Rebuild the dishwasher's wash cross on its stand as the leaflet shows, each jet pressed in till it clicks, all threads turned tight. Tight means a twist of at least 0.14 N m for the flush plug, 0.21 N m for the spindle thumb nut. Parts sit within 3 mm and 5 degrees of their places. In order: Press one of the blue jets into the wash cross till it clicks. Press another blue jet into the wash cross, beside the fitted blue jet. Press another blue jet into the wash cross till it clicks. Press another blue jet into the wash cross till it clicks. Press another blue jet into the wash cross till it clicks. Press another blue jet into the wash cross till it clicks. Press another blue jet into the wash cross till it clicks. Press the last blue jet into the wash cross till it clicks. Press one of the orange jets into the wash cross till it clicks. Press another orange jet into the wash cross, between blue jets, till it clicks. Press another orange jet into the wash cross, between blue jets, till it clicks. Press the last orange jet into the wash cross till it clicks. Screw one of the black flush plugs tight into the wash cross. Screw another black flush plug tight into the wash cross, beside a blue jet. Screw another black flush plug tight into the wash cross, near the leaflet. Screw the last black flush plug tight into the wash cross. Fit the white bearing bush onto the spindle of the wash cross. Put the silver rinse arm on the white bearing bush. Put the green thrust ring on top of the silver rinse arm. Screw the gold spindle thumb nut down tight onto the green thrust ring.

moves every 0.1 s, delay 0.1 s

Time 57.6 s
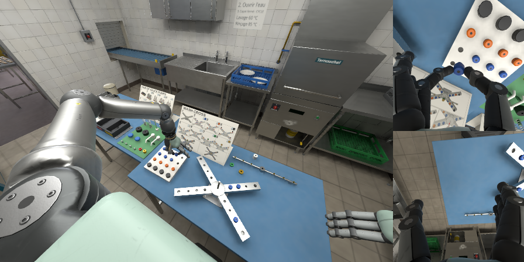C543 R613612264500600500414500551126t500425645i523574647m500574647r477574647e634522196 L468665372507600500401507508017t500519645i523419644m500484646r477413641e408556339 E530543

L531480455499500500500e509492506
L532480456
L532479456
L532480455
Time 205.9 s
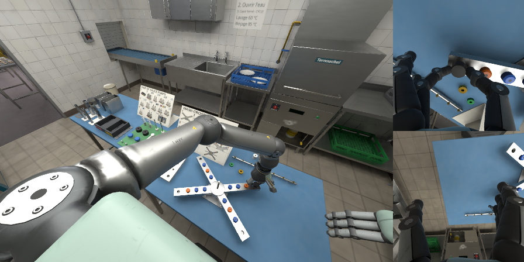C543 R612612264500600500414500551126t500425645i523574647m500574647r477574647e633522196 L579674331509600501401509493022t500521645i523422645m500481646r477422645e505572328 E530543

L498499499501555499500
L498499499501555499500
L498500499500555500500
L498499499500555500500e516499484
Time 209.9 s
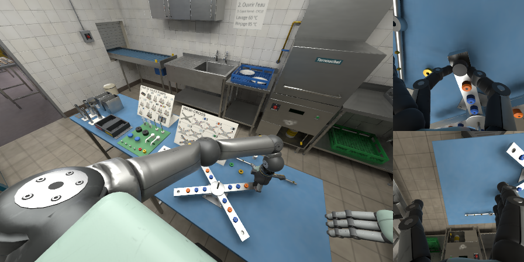C543 R612612264500600500414500551126t500425645i523574647m500574647r477574647e633522196 L579674331502600509471509405023t500523645i523398630m500483647r477398630e506589319 E530543

Lt500483494i500506505m500521491r500507506e504489502
Li500506505m500522490r500506505e504486503
Li500507505r500507505e505487502
L499498499500506499500i500507504e503486505
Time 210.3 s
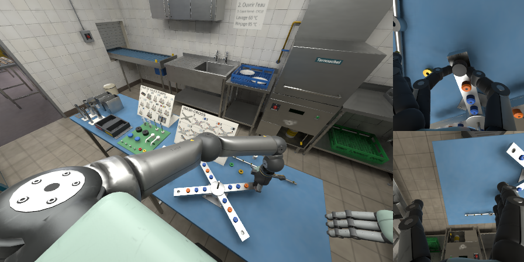C543 R612612264500600500414500551126t500425645i523574647m500574647r477574647e633522196 L579674331502600509471509405022t500522645i523405635m500483646r477406637e507585321 E530543

L500497499500520499500i500507504
L500497499500535499500i500507504r500504502
L500497499500547499500r500504502
L499497499500553499500i500505503r500505502
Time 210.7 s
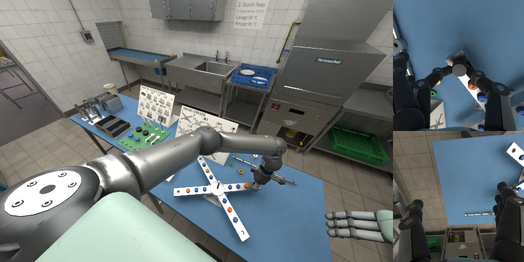C543 R612612264500600500414500551126t500425645i523574647m500574647r477574647e633522196 L579674331506600507438509422022t500522645i523414640m500483646r477413641e506581324 E530543

L499497499501554499500i500505503r500505502e499486507
L499497499501553499500i500505503r500505502
L498498499500554500500i500505503r500505502
L498498499500555500500
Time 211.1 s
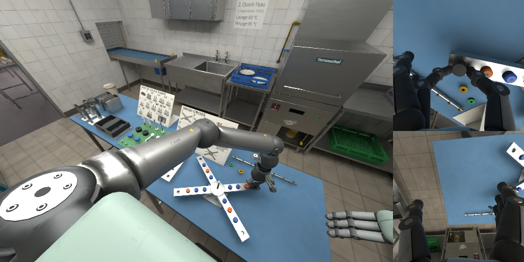C543 R612612263500600500414500551126t500425645i523574647m500574647r477574647e633522195 L580674331509600500400509503022t500522645i523420644m500482647r477420644e504574327 E530543

L498498499500556499500
L498498499500556499500
L498498500501555499500
L498498500501555499500
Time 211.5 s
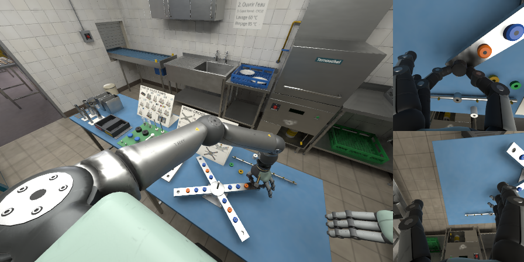C543 R612612263500600500414500551126t500425645i523574647m500574647r477574647e633522195 L580675331507600493429510570022t500522645i523422645m500482647r477422645e507571326 E530543

L498498500501556500500
L498498500501556500500
L498498500500556499500
L498498500500556499500
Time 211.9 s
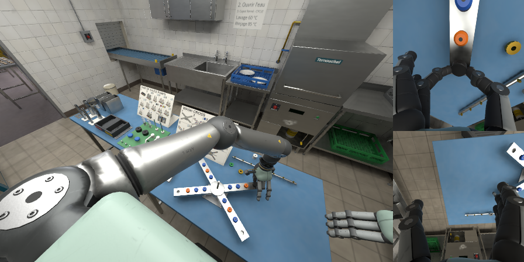C543 R612612264500600500414500551126t500425645i523574647m500574647r477574647e633522196 L580674331498599490516510598022t500521645i523422645m500482647r477422645e517566317 E530543

L499498500501555499500
L499498500501553499500
L497498500501546499500
L498497500501535498500t500491497m500516494e504497495
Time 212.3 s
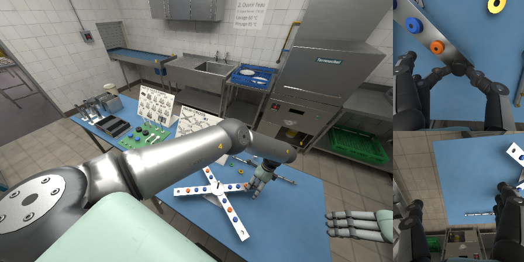C543 R612612264500600500414500551126t500425645i523574647m500574647r477574647e633522196 L580674331493600493576510564022t500521645i523422645m500482647r477422645e521563312 E530543

L500497501501518499500t500498499m500504499e502512493
L499497501501500500500t500501500m500499500e502521492
L498497501500481500500e501520495
L497498501500465501500t500502500m500501499
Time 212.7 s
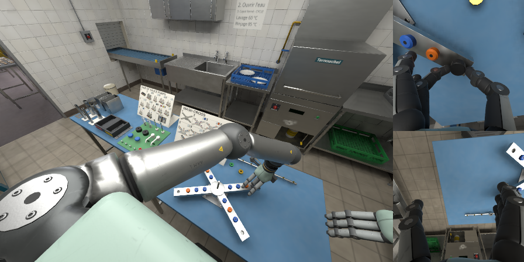C543 R612612264500600500414500551126t500425645i523574647m500574647r477574647e633522196 L581674331492600495586509549025t500521644i523422645m500478648r477422645e522566310 E530543

L497500500500454501500t500502500
L497500499500447500500t500505500i500498499m500499499r500498499e491508511
L496499500500444500500i500489494m500497499r500489495
L495498501499444501500i500485491r500486492
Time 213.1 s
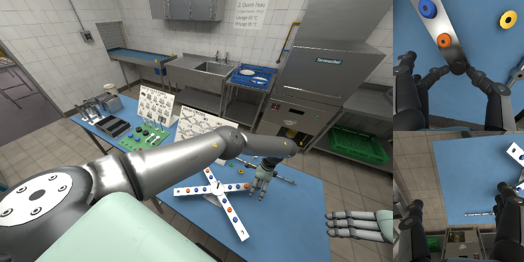C543 R612612264500600500414500551126t500425645i523574647m500574647r477574647e633522196 L580674332497600492533509594029t500524645i523421645m500477647r477421644e519570313 E530543

L495499500499444500500i500482488m500498500r500484490
L496499498500444500500i500486490r500487491
L496498499500445501500i500490493r500489492
L497499499499444500500m500501500e486511511
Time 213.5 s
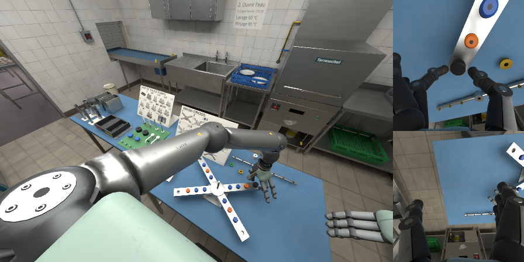C543 R612612264500600500414500551126t500425645i523574647m500574647r477574647e633522196 L580674332505600493442509581034t500526645i523400632m500474647r477401632e509576323 E530543

L497499498499444500500i500497498r500496497
L498499498499444500500
L498499498499444500500
L498499499500445500500i500499499
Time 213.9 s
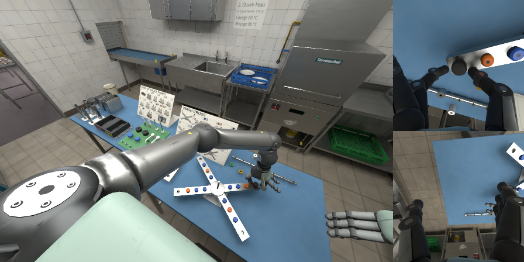C543 R612612264500600500414500551126t500425645i523574647m500574647r477574647e633522196 L580674331510600499401510510033t500526645i523398630m500475647r477397629e503581326 E530543

L498499499500444501500
L498499497499445501500
L499499497500444500500
L499500499500447500500t500498500m500502500e510504489
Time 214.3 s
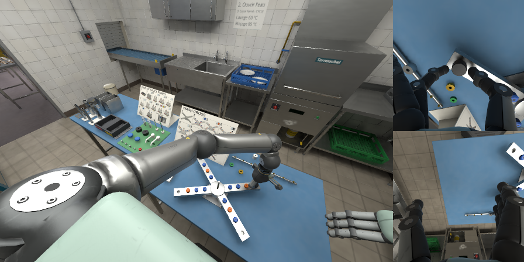C543 R612612264500600500414500551126t500425645i523574647m500574647r477574647e633522196 L580674331507600505421509440033t500526645i523399630m500475647r477397629e503586324 E530543

L499500499500454500500t500496500m500505500
L498500499500465500500m500505500
L498500498500482500500t500501500m500505500
L498499499500495500500m500505500
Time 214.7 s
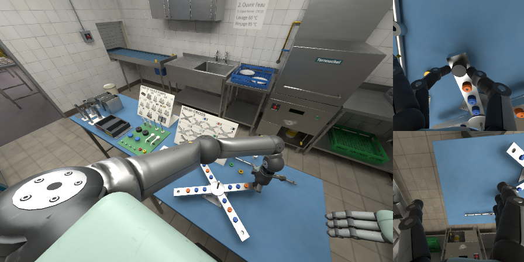C543 R612612264500600500414500551126t500425645i523574647m500574647r477574647e633522196 L580674331503600509470509405027t500524645i523399630m500479647r477397629e506588320 E530543

Lt500499500m500502499
Lt500492498i500501500m500510496r500502501
Lt500486496i500504503m500518492r500505504
Lt500485495i500506505m500522491r500506505
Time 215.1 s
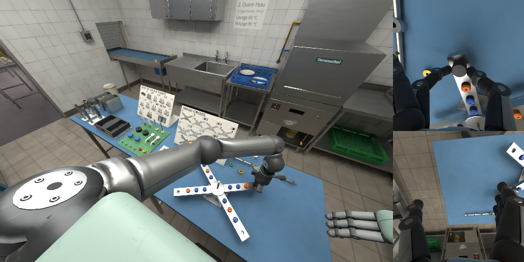C543 R612612264500600500414500551126t500425645i523574647m500574647r477574647e633522196 L580674331503600509471509405023t500522644i523402634m500482646r477400631e506588320 E530543

Li500506504r500506505
Li500504503r500506505e505491501
Li500503502r500507505e506486503
Lm500522491r500507505e506487502
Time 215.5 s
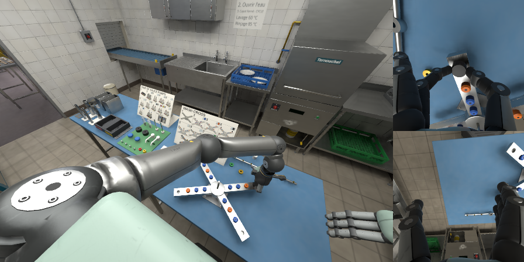C543 R612612264500600500414500551126t500425645i523574647m500574647r477574647e633522196 L580674331503600509471509405022t500521644i523411640m500482646r477406636e506586320 E530543

Lr500507504e505487502
L499498499500511500500i500499499r500506504e503486503
L498498499500527500500
L498498500500541499500r500504502
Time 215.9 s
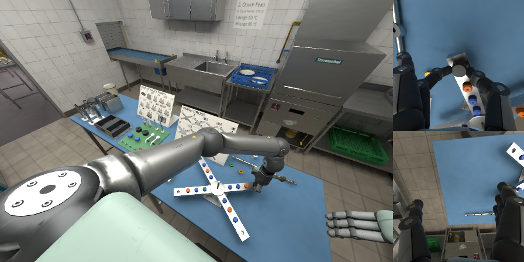C543 R612612264500600500414500551126t500425645i523574647m500574647r477574647e633522196 L580674331503600509460509409022t500521644i523414642m500482646r477414641e507581322 E530543

L498498500500550499500i500497498r500501501
L498498500501554499500
L498498501501554499500r500501500
L498498501500553500500r500497498
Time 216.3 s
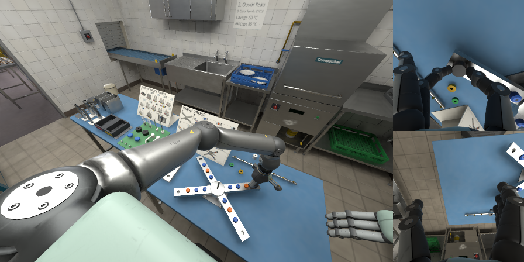C543 R612612264500600500414500551126t500425645i523574647m500574647r477574647e633522196 L580674331509600504408510461022t500522644i523415642m500482646r477415642e504577327 E530543

L498498501500555500500
L499498502501556499500r500501500e509485497
L499498502501556499500r500501501
L499498502500556499500
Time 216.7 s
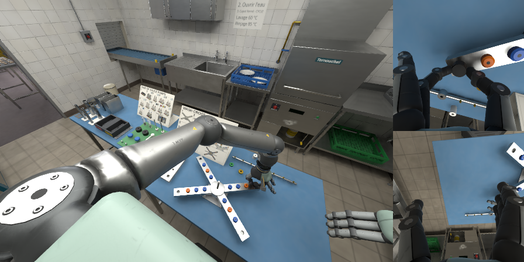C543 R612612264500600500414500551126t500425645i523574647m500574647r477574647e633522196 L580674331508600496410509542022t500522644i523415642m500482646r477415642e506572327 E530543

L500498502500556499500r500502501
L500499501501556499500r500498499
L500499501501556499500e521489480
L500498501501555499500r500499499
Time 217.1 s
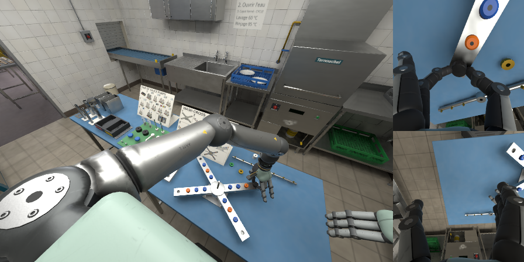C543 R612612264500600500414500551126t500425645i523574647m500574647r477574647e633522196 L580674331502600491472510595022t500521644i523414642m500482646r477414642e512567322 E530543

L501498501501554499500r500499499
L501499500501553499500
L501499499501555499500
L500498499500552499500e511499484
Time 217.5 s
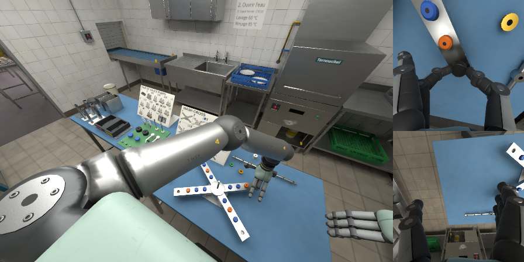C543 R612612264500600500414500551126t500425645i523574647m500574647r477574647e633522196 L580674332495600492551510585022t500521644i523414642m500481646r477416643e520563315 E530543

L499498499500544499500
L498498499501530498500t500494498i500498499m500511496r500497499
L498497499501514499500t500499500i500499500m500501500r500499500
L499497499500494500500t500501500m500499500
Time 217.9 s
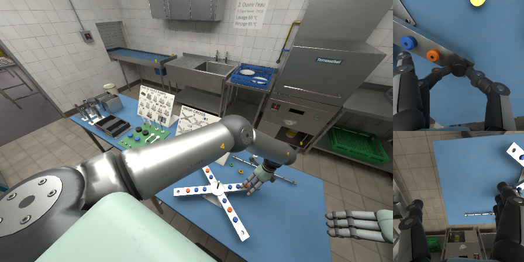C543 R612612264500600500414500551126t500425645i523574647m500574647r477574647e633522196 L580674331492600496589509544023t500521644i523414642m500481646r477415643e522560311 E530543

L501498499500476500500r500502501
L501499500500462500500t500501499m500500499e498519500
L499499501500452501500t500502500i500498499m500500499r500501501
L496500501500446501500t500504500i500496498m500498499r500496498
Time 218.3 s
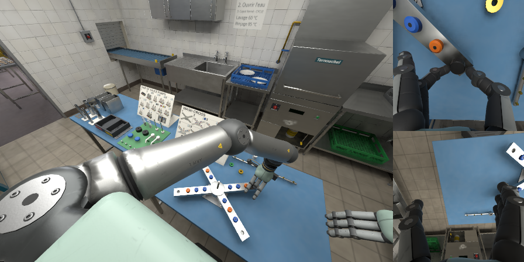C543 R612612264500600500414500551126t500425645i523574647m500574647r477574647e633522196 L581674332494600493563509577027t500522644i523415643m500477647r477417644e521564312 E530543

L496500501500444500500t500502500
L495499501499445500500m500498500
L495498500499444500500t500501500i500493496r500494496
L496499499500444501500t500501501i500494496r500494496
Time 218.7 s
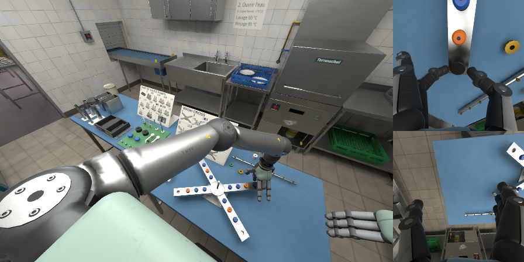C543 R612612264500600500414500551126t500425645i523574647m500574647r477574647e633522196 L580674332502600491485510598031t500524644i523413641m500476646r477413641e515569319 E530543

L496499498499444501500t500502501i500490493r500489492
L497499498499445500500i500492494r500493495
L498499499500445500500
L498499498500445501500i500496497r500495496e491511502
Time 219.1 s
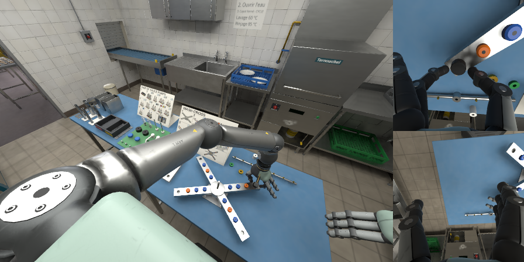C543 R612612264500600500414500551126t500425645i523574647m500574647r477574647e633522196 L580674332508600495416509553033t500526645i523404635m500475646r477404635e506574326 E530543

L497499498499444500500i500496496r500495495
L498499498499444500500i500496496r500495495
L498499498500444500500
L499499497500444501500r500498498
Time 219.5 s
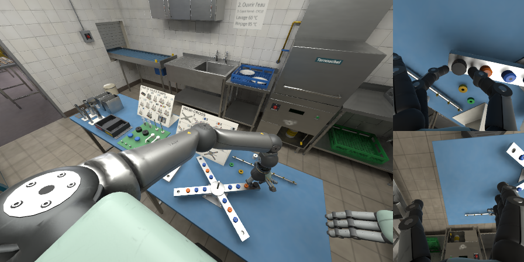C543 R612612264500600500414500551126t500425645i523574647m500574647r477574647e633522196 L580674331509600504408510463033t500526645i523402633m500475646r477402633e503581326 E530543

L499499498499444501500e510506488
L499500498500449500500t500497500i500495496m500503500r500496496
L499500498500457500500t500495500m500504500
L498500498500469500500m500504500
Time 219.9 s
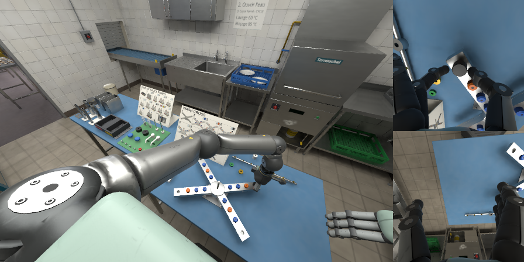C543 R612612264500600500414500551126t500425645i523574647m500574647r477574647e633522196 L580674331504600508453509412031t500525645i523401632m500477646r477402633e505584323 E530543

L498499499500486500500t500495500m500504500
L498499500t500495500m500504500
Lt500497499m500504499
Lt500492497i500501501m500512496r500498498
Lt500487495i500505504m500520492r500501501
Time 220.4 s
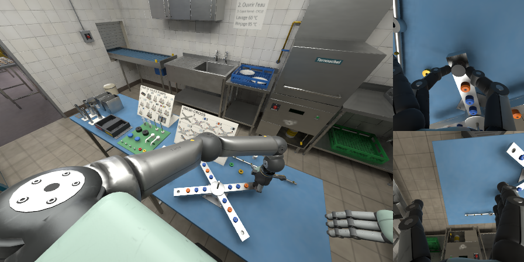C543 R612612264500600500414500551126t500425645i523574647m500574647r477574647e633522196 L580674331503600509471509405024t500522645i523399630m500480647r477402633e507585321 E530543

Lt500485494i500508506m500521491r500504503e504493500
Lt500484494i500507506m500522491r500505503
L498499500500504500500i500507505r500505503e504490501
L498499500500517500500i500507504r500507504
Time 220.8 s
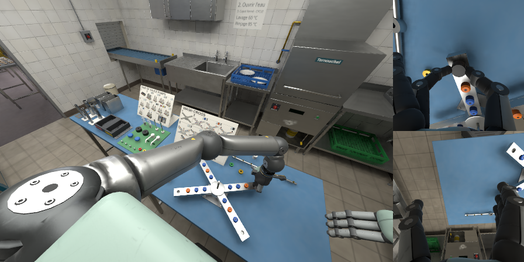C543 R612612264500600500414500551126t500425645i523574647m500574647r477574647e633522196 L580674331503600509469509405022t500520645i523407637m500481646r477409638e507582322 E530543

L498498501501532499500i500507504r500507504
L497498501500544499500i500507504r500507504
L497499501500553499500i500507504r500507504
L498499502501555499500i500507504r500507503e499488507
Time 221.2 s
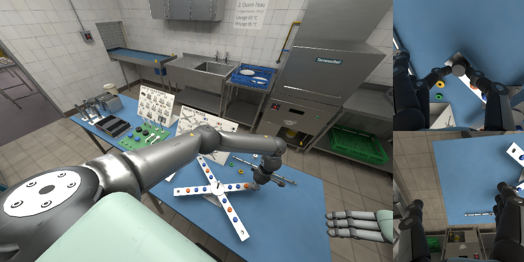C543 R612612264500600500414500551126t500425645i523574647m500574647r477574647e633522196 L579674331507600506427509433022t500521645i523415641m500481646r477415642e505580325 E530543

L498498502501554499500
L498499502501554500500
L499499502500556500500
L499499502500556499500
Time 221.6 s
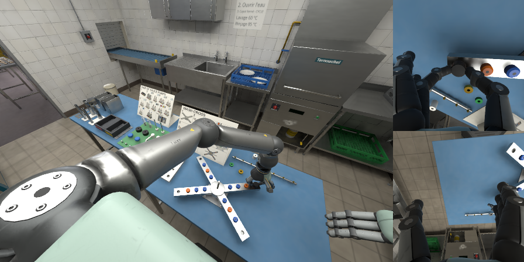C543 R612612264500600500414500551126t500425645i523574647m500574647r477574647e633522196 L579675331509600498402509519022t500520645i523420645m500481646r477422644e505574327 E530543

L500499502500557499500
L500499502501556499500
L500499501501556499500
L501499501501556499500
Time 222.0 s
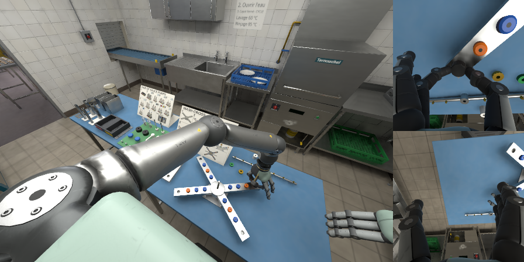C543 R612612264500600500414500551126t500425645i523574647m500574647r477574647e633522196 L580675332505600492441510580022t500520644i523420645m500481646r477422644e509570325 E530543

L501499501500556499500
L501499500500556499500
L501499499501557499500
L501499499501557499500
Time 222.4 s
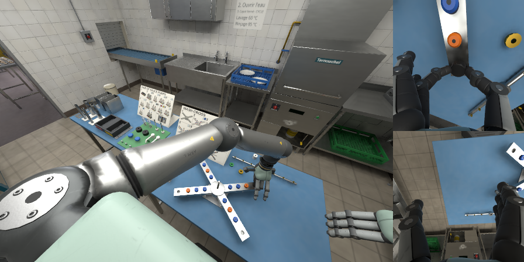C543 R612612264500600500414500551126t500425645i523574647m500574647r477574647e633522196 L580675332497599490522510597022t500519644i523420645m500480646r477422644e517567318 E530543

L501499498501555499500
L499499498501547498500t500487495i500501500r500501501
L498498498500538498500t500490497m500518494
L498498498500522499500t500496499m500506498r500501500
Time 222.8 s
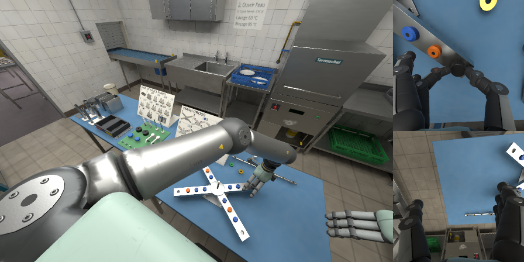C543 R612612264500600500414500551126t500425645i523574647m500574647r477574647e633522196 L580675332493600495583509556022t500520644i523421645m500480646r477422645e522562312 E530543

L498498498500506500500t500500499i500499500m500499500r500500499
L500498499500489500500t500500499r500499499
L501498499500475500500t500500499m500499500e500521497
L499499500500463500500t500501500
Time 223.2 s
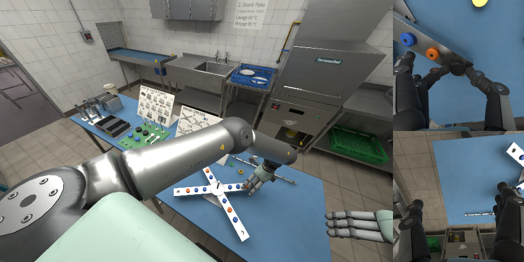C543 R612612264500600500414500551126t500425645i523574647m500574647r477574647e633522196 L581674332492600495583509556026t500521644i523420645m500477647r477422644e522561311 E530543

L496500501500452501500t500504500i500499499m500499499r500498499
L496500501500446501500m500498499
L496499501499445501500
L495499500499446500500t500502500i500498499m500499500r500498499
